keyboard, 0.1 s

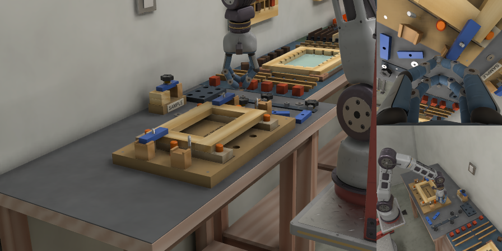R 127 451 1605, 1 99 12, -100 0 8, 8, tips 19 -12 146, 18 12 146, -18 5 143, -18 -6 143. Base. Camera 531, -2 34 94, 100 5 0

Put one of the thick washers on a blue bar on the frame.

> a13 r3 s9 x8
